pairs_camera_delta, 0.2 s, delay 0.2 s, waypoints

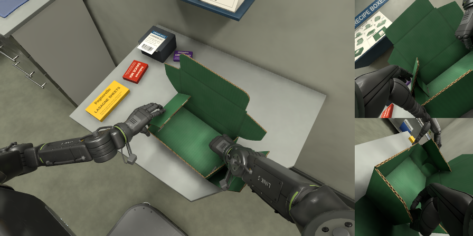R 140 115 739, 23 33 91, -65 -65 40, 0, tips 6 27 92, 17 38 90, 6 38 50, -8 36 44, -18 35 42. L -74 14 746, 41 7 91, -51 84 17, 81, tips 12 10 103, 17 -89 104, 3 -88 105, -10 -88 102, -24 -86 87. Base. Camera 751, -8 -46 -89

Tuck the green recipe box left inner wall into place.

R: position x=-2 y=+9 z=+13 rotation rx=-0.9 ry=-2.1 rz=+1.2 thumb thumb_x=+11 thumb_y=+26 thumb_z=-18 index index_x=+4 index_y=-15 index_z=-15 middle middle_x=+0 middle_y=+1 middle_z=+4 ring ring_x=-1 ring_y=+0 ring_z=+2 little little_x=+1 little_y=-1 little_z=+1 | L: position x=+16 y=-6 z=+4 rotation rx=+0.6 ry=+0.8 rz=+6.9 thumb thumb_x=+1 thumb_y=-4 thumb_z=+2 index index_x=+1 index_y=+3 index_z=+1 middle middle_x=+0 middle_y=+0 middle_z=+0 ring ring_x=+0 ring_y=+5 ring_z=+0 little little_x=+0 little_y=+3 little_z=+1 | base forward=+0 left=+0 turn_left=+0.0
